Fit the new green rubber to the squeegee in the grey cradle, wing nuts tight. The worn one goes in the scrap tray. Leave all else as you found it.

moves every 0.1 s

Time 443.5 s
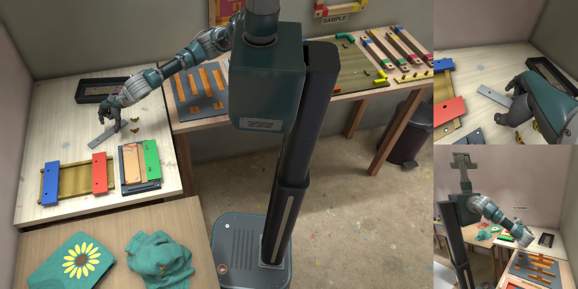C551 R397735471476593471420498560037t515511625i515583625m506543574r491540566l479539560e495683520

R487502510501509500500
hold
hold
R501499499
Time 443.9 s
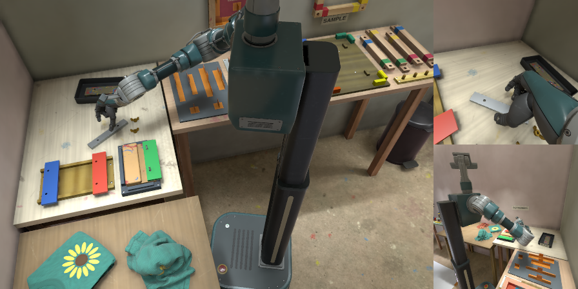C551 R393735474474593473425498566037t515511625i515583625m506543574r491540566l479539560e492684518

hold
hold
hold
R500500499
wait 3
R501508498t500504500i500495500
R501517499500499500500
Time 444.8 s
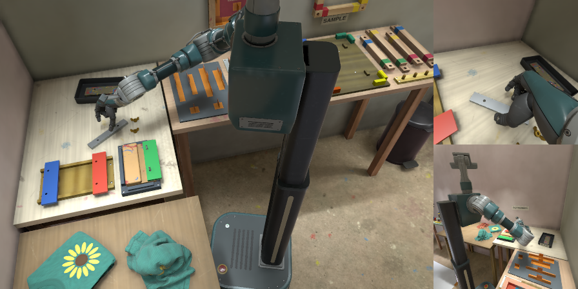C551 R393736474474593473425498566037t515511625i515582625m506543574r491540566l479539560e492684518

R501523499t500504500i500495500
R501521499t500504500i500496500
R501519499t500504500
R501516499i501495499
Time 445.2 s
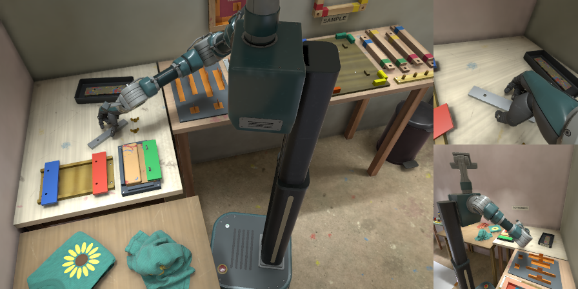C551 R393745474474593473424498565028t515517625i515576625m506543574r491540566l479539560e493687515

R501510499t500501500i500499500
hold
R501501499500500500500
hold
Rt500503500i500497500
